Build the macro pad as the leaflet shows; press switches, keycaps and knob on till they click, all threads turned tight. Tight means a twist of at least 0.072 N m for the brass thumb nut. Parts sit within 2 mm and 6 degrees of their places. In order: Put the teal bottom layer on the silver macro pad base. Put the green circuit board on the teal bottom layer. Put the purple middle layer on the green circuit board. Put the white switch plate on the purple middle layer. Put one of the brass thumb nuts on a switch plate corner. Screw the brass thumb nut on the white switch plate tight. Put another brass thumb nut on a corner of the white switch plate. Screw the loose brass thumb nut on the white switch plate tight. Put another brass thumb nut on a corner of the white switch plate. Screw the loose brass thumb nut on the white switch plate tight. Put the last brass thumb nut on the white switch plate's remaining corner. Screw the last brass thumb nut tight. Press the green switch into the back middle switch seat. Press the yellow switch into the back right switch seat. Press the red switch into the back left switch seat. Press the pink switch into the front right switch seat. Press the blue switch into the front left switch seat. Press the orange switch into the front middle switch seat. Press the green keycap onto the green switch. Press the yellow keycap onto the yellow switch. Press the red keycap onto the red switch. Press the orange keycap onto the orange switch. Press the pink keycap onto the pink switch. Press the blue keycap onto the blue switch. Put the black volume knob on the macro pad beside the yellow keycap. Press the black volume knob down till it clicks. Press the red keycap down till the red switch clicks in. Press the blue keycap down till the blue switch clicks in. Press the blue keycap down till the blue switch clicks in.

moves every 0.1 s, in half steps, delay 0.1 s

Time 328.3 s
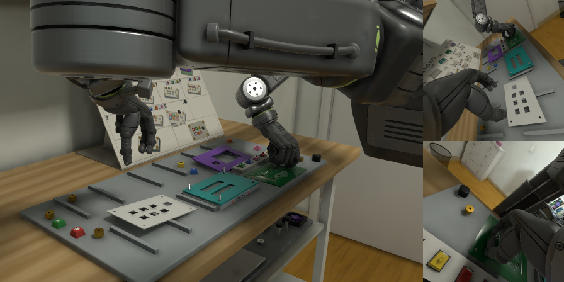C517 R547585475500600500578500438002t515527591i516547592m506537554r492533549l483532545e583500511 L469554408500600500468500405049t512491604i520430605m505430605r492467555l482467550e482497317

R500466498
R495450493e501464496
R485440485e486450487
R464446466498498500500e462456476
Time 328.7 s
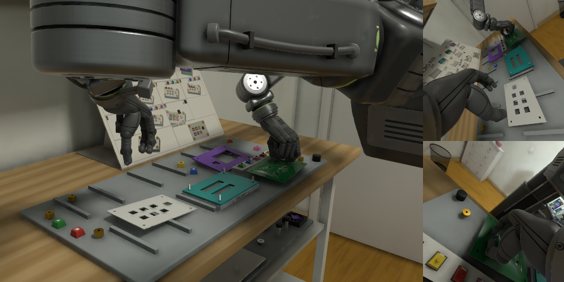C517 R547580475500600500578500438002t514527591i516547592m506537554r492533549l483532545e584498511 L469554408500600500468500405049t512491604i520430605m505430605r492467555l482467550e482497317

R443460448496498499500e441478468
R429478435494498501500e426500461
R424490430494498501500e421512456
R422498430493498503500e422518452
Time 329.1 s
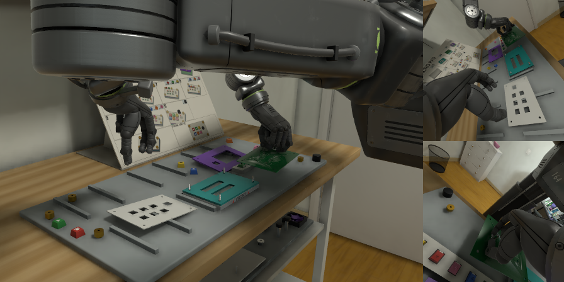C517 R538573467500600499579499439002t514527591i516547592m506537554r492533549l483532545e576492506 L469554408500600500468500405049t512491604i520430605m505430605r492467555l482467550e482497317

R422500428495496503500
R424500428495498503500
R426500430495498503500
R436504441495498503500e443524448
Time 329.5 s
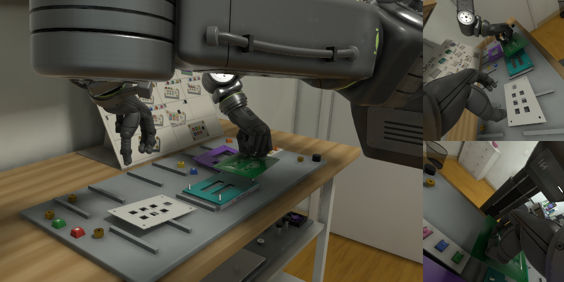C517 R524572455500600496580498440002t514528591i516547592m506537554r492533549l483532545e563495497 L469554408500600500468500405049t512491604i520430605m505430605r492467555l482467550e482497317

R446510451495498503500e452520452
R465518469e470522468
R483522482e481520480
R495518495
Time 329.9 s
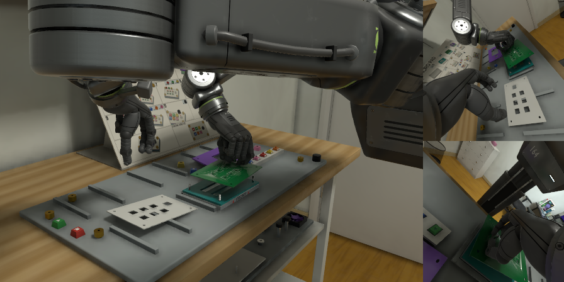C517 R514574446499600493581497441002t514528591i516547592m506537554r492533549l483532545e554499489 L469554408500600500468500405049t512491604i520430605m505430605r492467555l482467550e482497317

hold
R502502500
R502500498500500502500
hold
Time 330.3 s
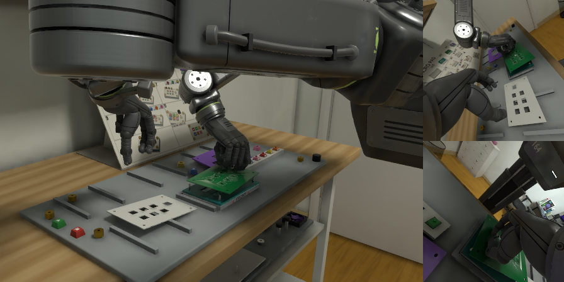C517 R513576445499600493581497441002t514528591i516547592m506537554r492533549l483532545e553501488 L469554408500600500468500405049t512491604i520430605m505430605r492467555l482467550e482497317

hold
hold
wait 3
R504498503500508498500
R504496503501514494500
